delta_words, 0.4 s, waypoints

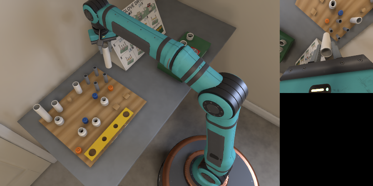R -161 722 652, 0 100 -1, -96 0 -29, 32. Base. Camera 989, 0 87 50, 100 0 0

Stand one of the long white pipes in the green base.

R right 143 down 5 away 89 ccw 11 close 10 B500500500
